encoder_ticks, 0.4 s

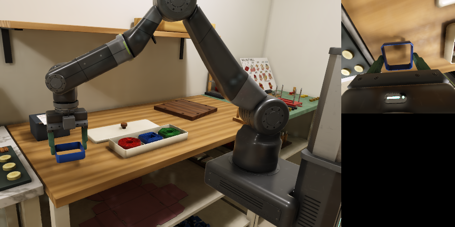R joints -59 52 66 0 61 71, 423 486 913, 0 0 -100, -21 -98 0, 81. Torso joints 471. Base. Camera -310 741 1270, 70 -65 -30, -66 -75 6
1374,2643,2803,2050,2746,2857,81,471,0,0,2048

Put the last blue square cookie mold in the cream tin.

1401,2572,2892,2050,2728,2975,78,471,0,0,2048
